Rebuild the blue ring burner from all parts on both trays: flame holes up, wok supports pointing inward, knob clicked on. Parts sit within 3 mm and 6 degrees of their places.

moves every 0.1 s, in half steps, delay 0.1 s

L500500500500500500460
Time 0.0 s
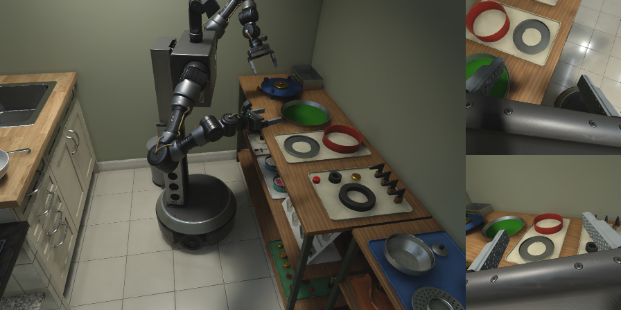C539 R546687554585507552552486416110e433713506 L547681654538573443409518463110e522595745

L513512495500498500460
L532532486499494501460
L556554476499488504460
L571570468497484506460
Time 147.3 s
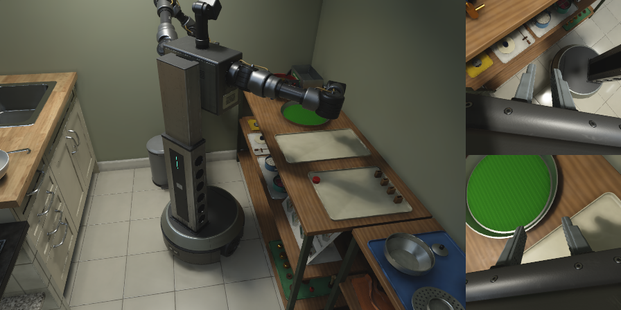C539 R632736637518578560595501470054e598664537 L481722743549577459435500424024e403622756

R481514380500532500500e436450422
R478514380500532500500e430452425
R474514379500532500500
R471514379499532501500
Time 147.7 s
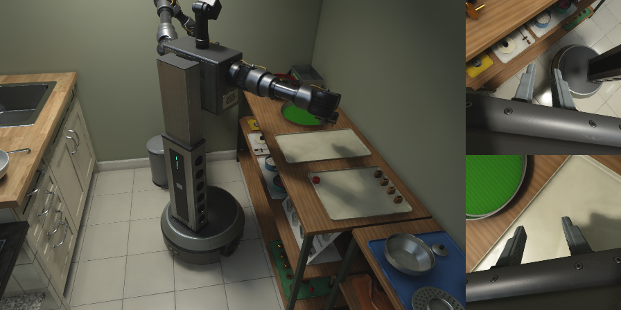C539 R629738616530578555587501451054e588657525 L481722743549577459435500424024e403622756

R469514379499532501500
R466512382499530501500
R460512382497530500500
R459512384497530500500e421470458
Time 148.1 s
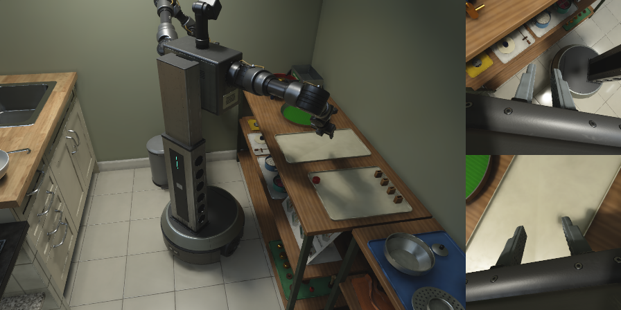C539 R623741592540579547575501434054e574647515 L481722743549577459435500424024e403622756

R456512387500530500500
R457512385500530500500
R456512384499530501500
R456514384499530501500
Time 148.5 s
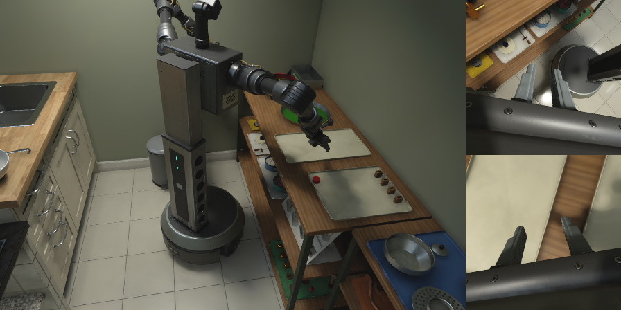C539 R615743570549579537559501420054e558641507 L481722743549577459435501424024e403622756

R456514384499530501500e414492474
R456512387499530499500
R462510403499524499500
R471508426499518501500
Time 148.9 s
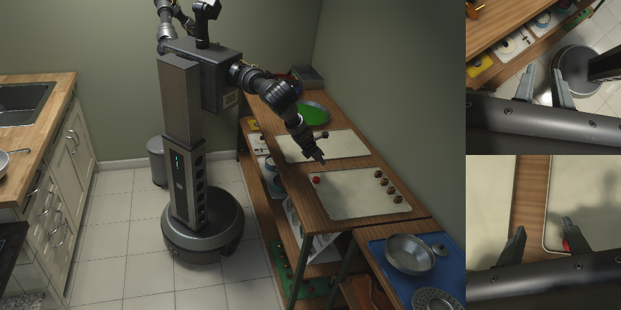C539 R607745547555579525542500409054e541639502 L481722743549577459435500424024e403622756

R485504458499512501500
R495502485
hold
hold
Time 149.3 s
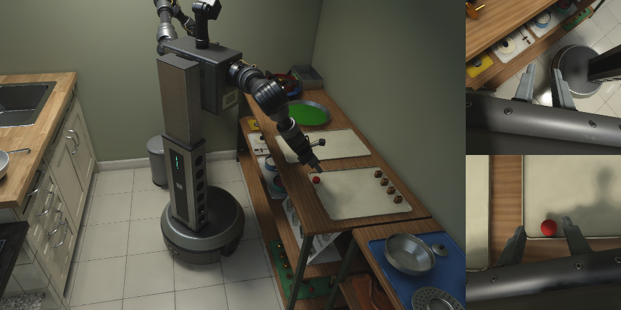C539 R603746537557580520533500406054e534639501 L481722743549577459435501424024e403622756

hold
R508522500500498500500
R517544500501498501500
R517564500
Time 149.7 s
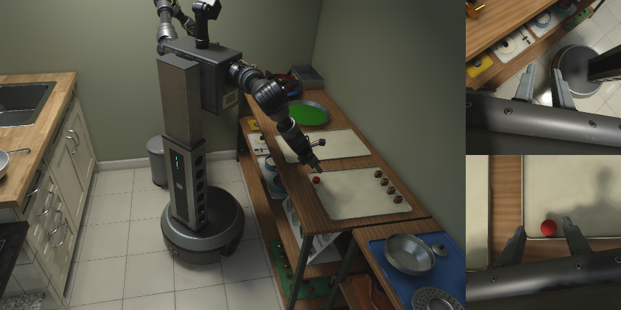C539 R603747537557580520533499406054e535640501 L481722743549577459435501424024e403622756

R511570500
R509562503
R507546504
R506524503
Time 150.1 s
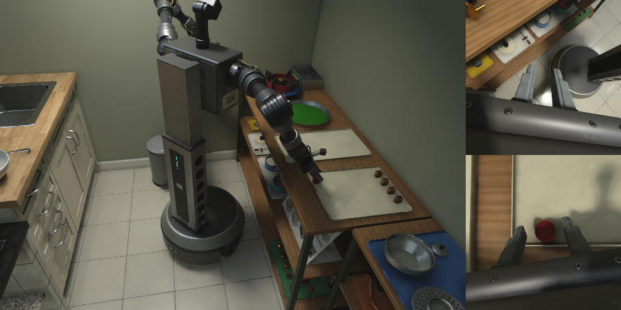C539 R606760537556580521534500406054e540651499 L481722743549577459435501424024e403622756

R501508501
hold
R500498500500500500460
R500500500500500500460
R500500500500500500460
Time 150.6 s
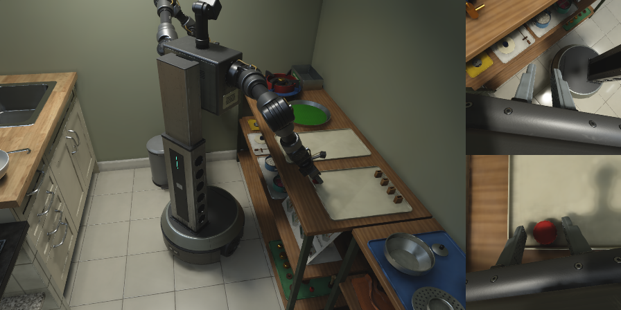C539 R607763537557580521534500406054e542654499 L481722743549577459435501424024e403622756

hold
R500498500500500500462
hold
hold
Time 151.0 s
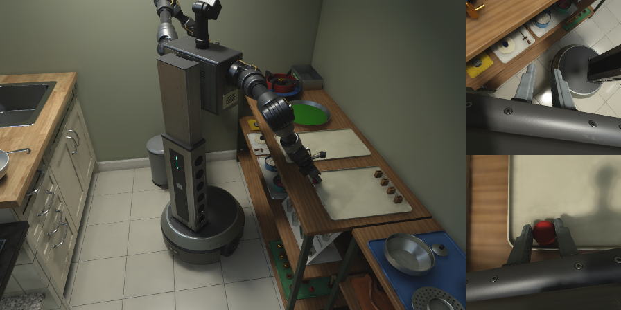C539 R607763537556580521534500406033e542654499 L481722743549577459435501424024e403622756

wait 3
R502474510500498500500
R502448527500496500500e496460504
R509444563500492500500
R512458597500488500500
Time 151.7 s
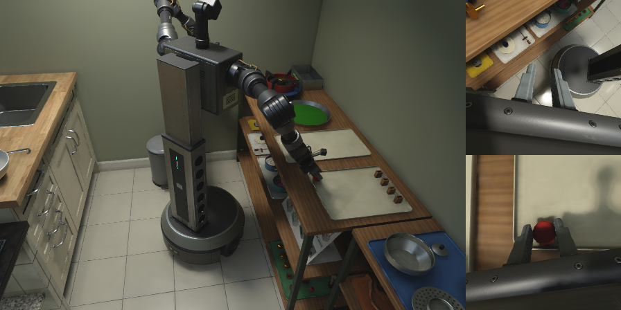C539 R607759539556580521535500406033e542650500 L481722743549577459435501424024e403622756

R517472618500484500500
R517480621500484500500
R517484621500484500500
R517484621501484499500e580522532
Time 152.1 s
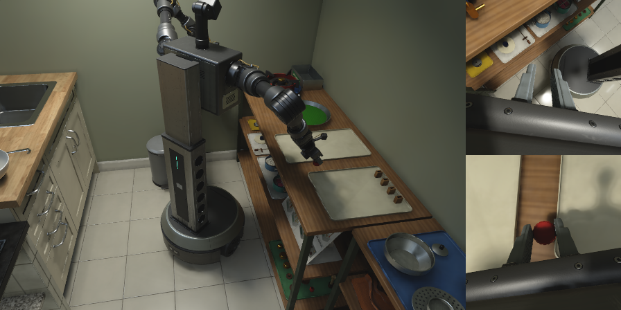C539 R610752560554580526543500410033e553648504 L481722743549577459435500424024e403622756

R516482620501484499500e582520536
R515482621500484500500e588526547
R516482620500484500500
R517484621500482500500
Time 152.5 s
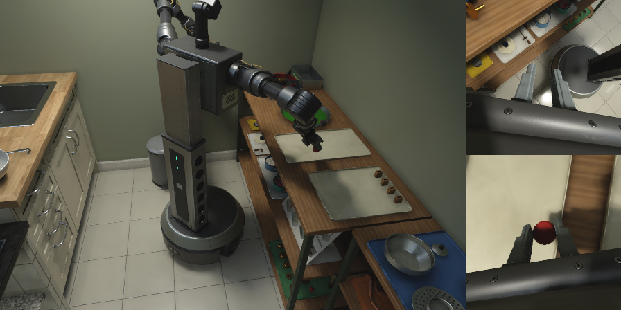C539 R613749584551580532553500415033e569652511 L481722743549577459435501424024e403622756

R516482620500484500500
R515482621500484500500
R515482621500484500500
R513484620500484500500
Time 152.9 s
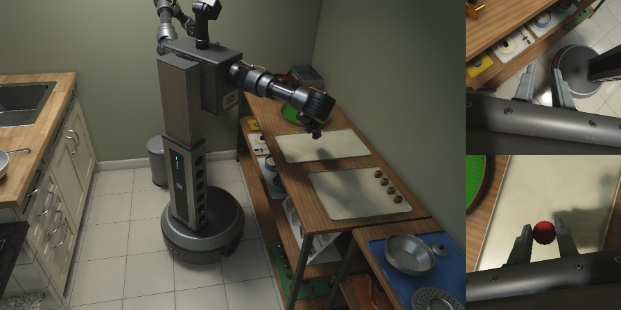C539 R616745610546580538563500423033e590661528 L481722743549577459435501424024e403622756

R509482621500484500500
R503482622499484499500
R498480622499482499500
R492482622500482500500e554522615
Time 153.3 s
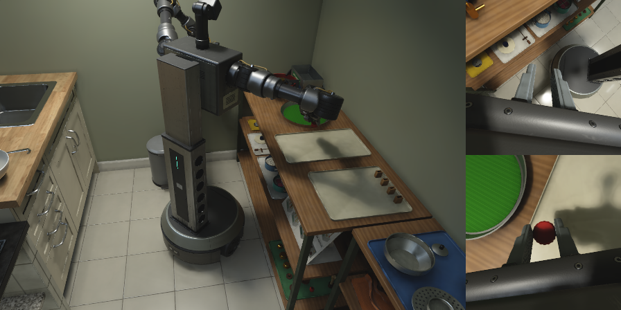C539 R617742634542580543572500430033e604670548 L481722743549577459435501424024e403622756

R483482619500482500500e546512618
R478480619500482500500e539512619
R469480617500482500500e530510619
R463480617500482500500
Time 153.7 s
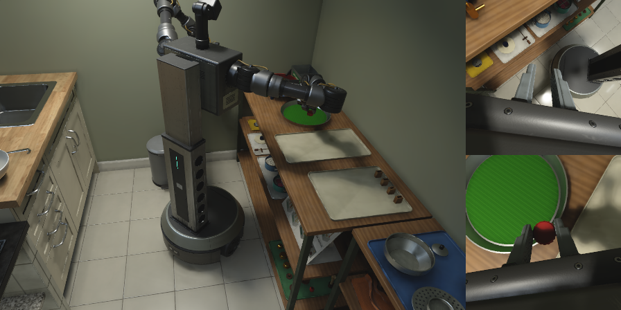C539 R615739655537580547579500438033e611672565 L481722743549577459435501424024e403622756

R458480614500482500500
R452480612500482500500
R445480608500482500500
R441480606501482499500
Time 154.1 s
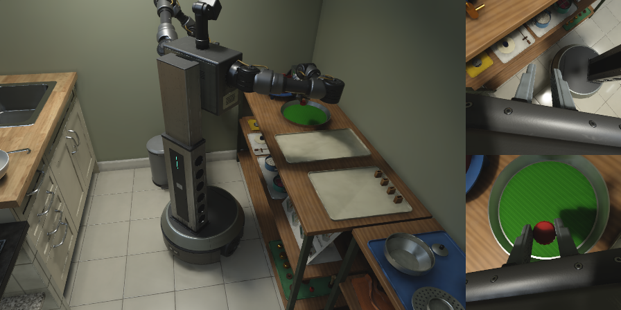C539 R607735678531580551586500449033e615673588 L481722743549577459435501424024e403622756

R435480604501480499500
R430480599500480500500
R425480597500482500500e477486608
R425480594500484500500e472484605
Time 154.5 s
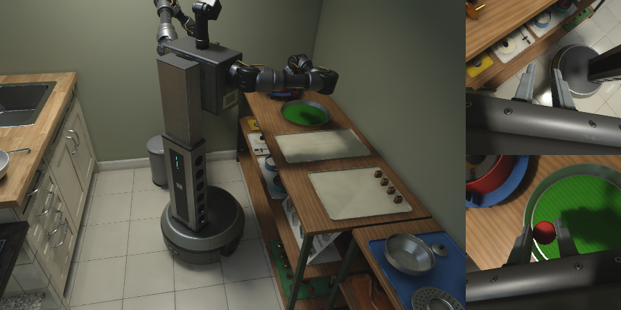C539 R594731698524580555592500460033e613672610 L481722743549577459435501424024e403622756

R422482594500482500500e469486600
R422480594500482500500
R422480594500482500500
R422480594501482501500
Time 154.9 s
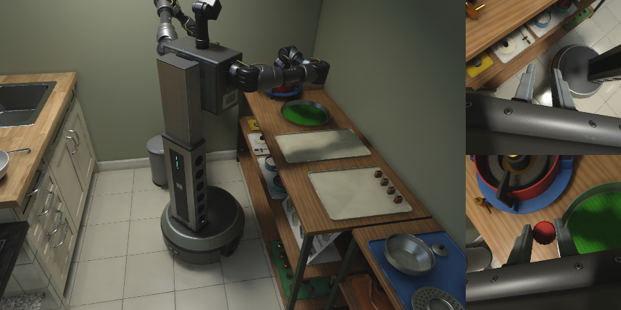C539 R577727719517580557596500473033e604669636 L481722743549577459435501424024e403622756

R422486594501482501500
R420494593500482500500
R423508590501482499500
R426526587501482499500
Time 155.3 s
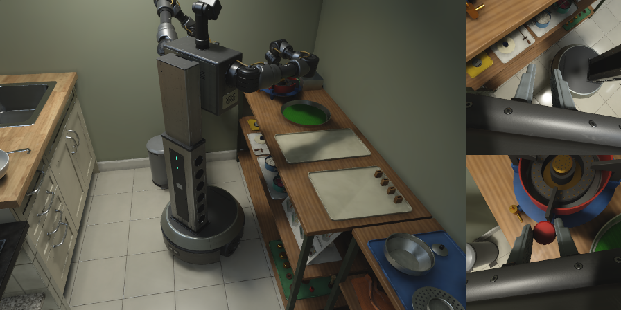C539 R564725736510580559599500483033e596668648 L481722743549577459435501424024e403622756

R438556574501486501500
R452580556501490501500
R474588530500494500500
R492574512501496499500
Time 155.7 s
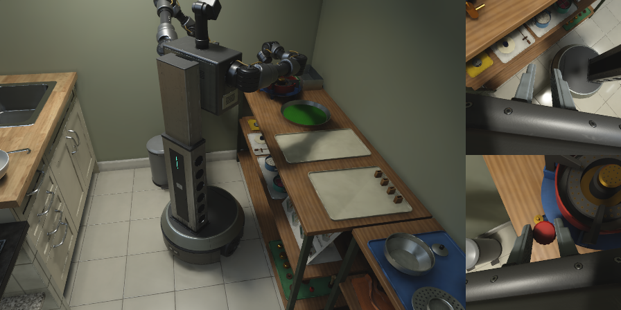C539 R550736752504580559600500494033e583677661 L481722743549577459435501424024e403622756

R500544500
hold
hold
hold
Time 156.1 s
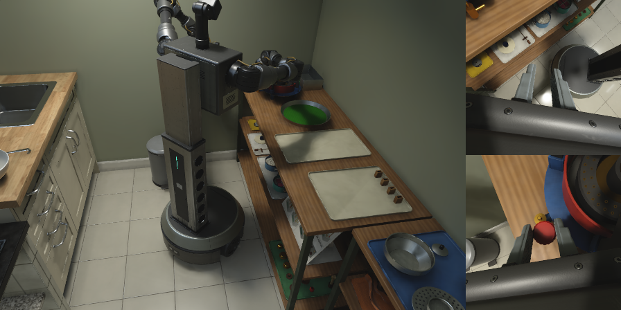C539 R549744752503580560600500495033e583681660 L481722743549577459435501424024e403622756

hold
R496504524
R493510545
R491520547
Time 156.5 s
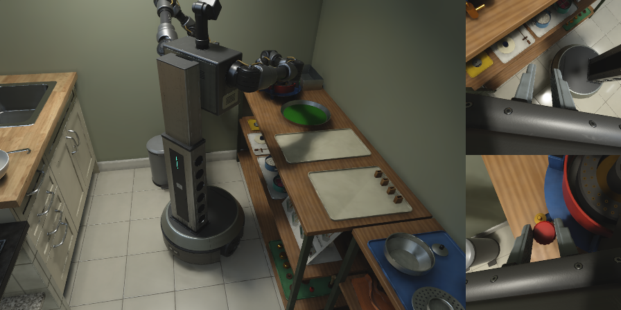C539 R549744753503580560600500495033e582681661 L481722743549577459435501424024e403622756

R492526531501500501500
R498530514
R500526503
R501526499
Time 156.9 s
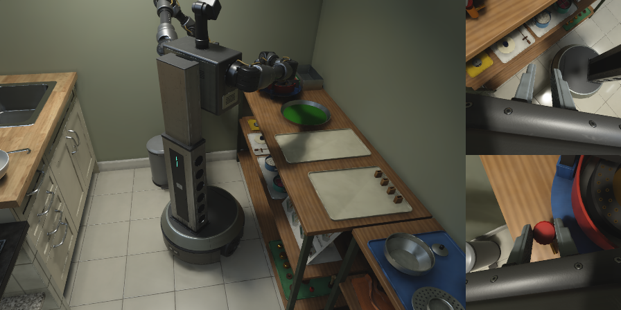C539 R548749761503580560600500495033e576683665 L481722744549577459435500424024e403622756

R499526499
R500526500
R499532499
R500534497
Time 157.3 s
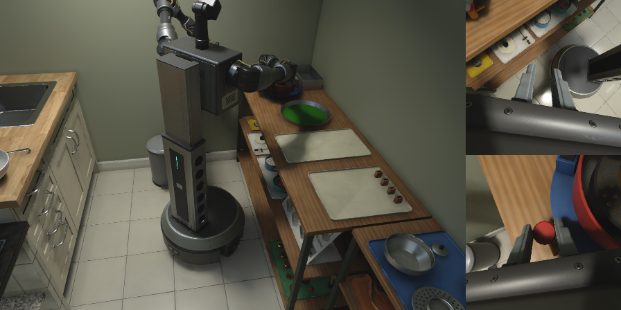C539 R548752761503579561600500495033e576686665 L481722743549577459435501424024e403622756

hold
hold
R501524499
R501514499
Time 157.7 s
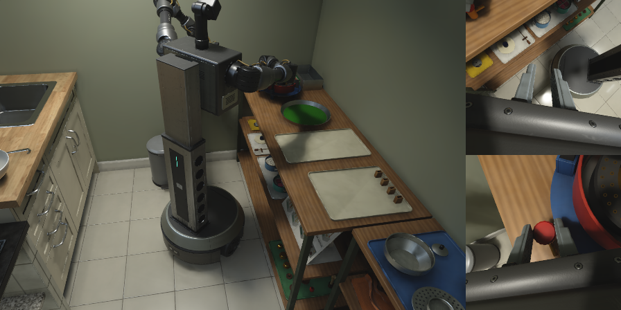C539 R548752761503578562600500495033e576686664 L480722743549577459435501424024e403622756

R500504500
R500496500
R500494500
hold
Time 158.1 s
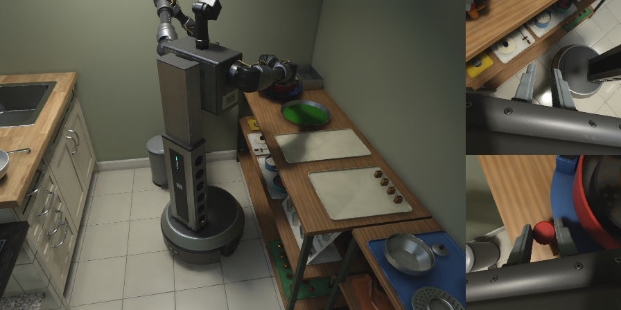C539 R548752761503580560600500495033e576685665 L481722743549577459435500424024e403622756

hold
R500494500500500500514
hold
hold
hold
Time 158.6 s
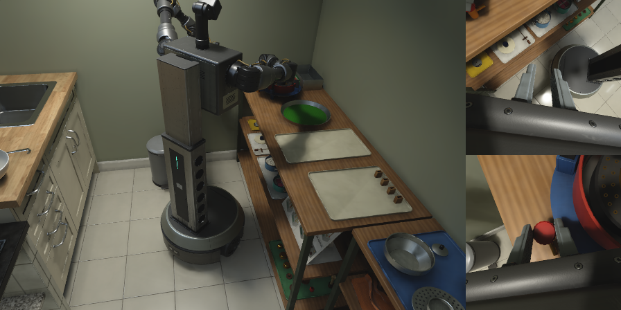C539 R548752761503580560600500495035e576685665 L481722743549577459435500424024e403622756

hold
R500502497
R501484499
R503452497
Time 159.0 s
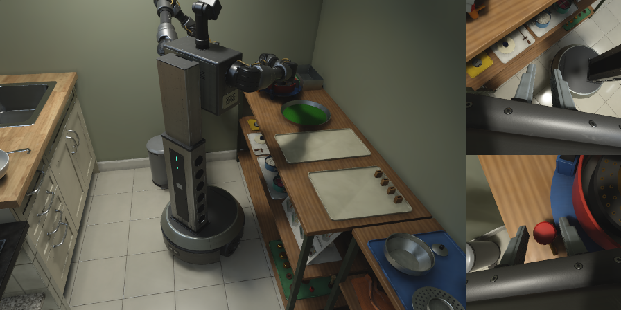C539 R548751761503580560600500495047e576684665 L481722743549577459435500424024e403622756

R514418494
R532402486503502500500
R556400479
R573404473506502500500
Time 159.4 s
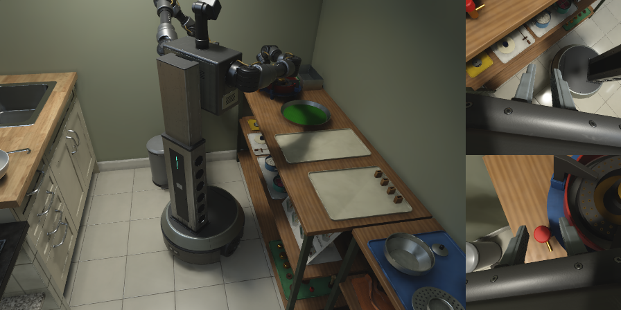C539 R553733758503579561600500494047e582674662 L481722743549577459435501424024e403622756

R585414468506502500500
R590424464506504500500
R595430464506504500500
R598438461506502500500
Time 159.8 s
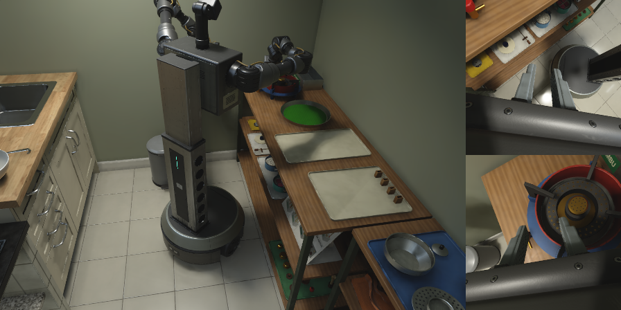C539 R568719753505577564600500492047e591668655 L481722743549577459435500424024e403622756

R601440461507502498500e551466432
R602442459507504498500
R592446464507504498500
R576456470506502500500
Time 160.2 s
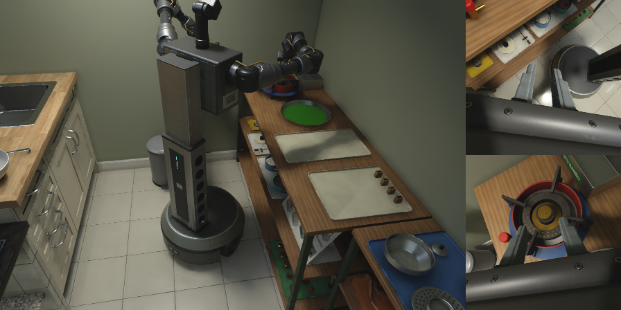C539 R588707745507574567600500490047e601661642 L481722743549577459435501424024e403622756

R550470482
R525486491
hold
R499500501
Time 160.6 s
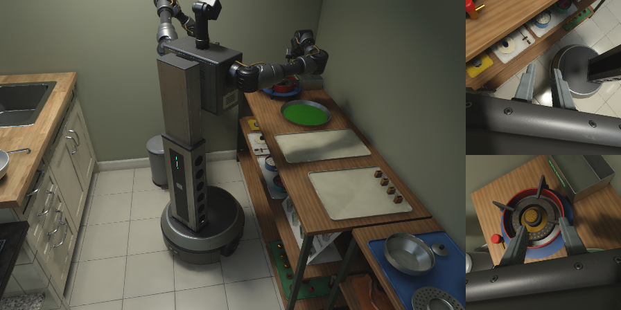C539 R597702741507572569599500490047e605659634 L481722743549577459435501424024e403622756

hold
hold
hold
hold
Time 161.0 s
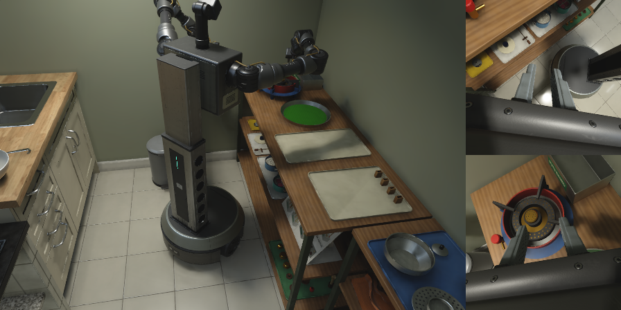C539 R597702742507572569599500490047e604659634 L481722743549577459435501424024e403622756

hold
hold
hold
hold
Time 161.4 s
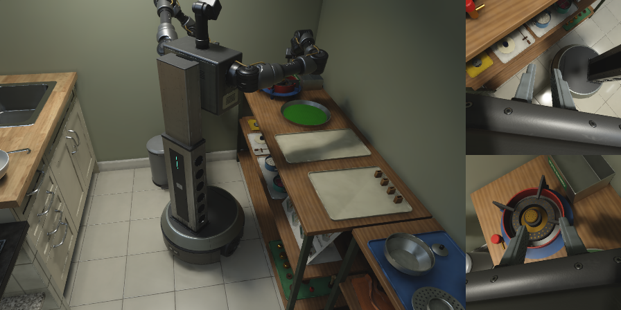C539 R597702742507572569599500490047e604659634 L481722743549577459435501424024e403622756

hold
hold
hold
hold
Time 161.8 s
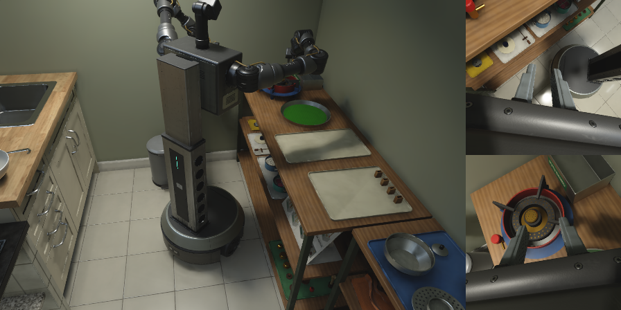C539 R597702742507572569599500490047e604659635 L481722743549577459435501424024e403622756

done
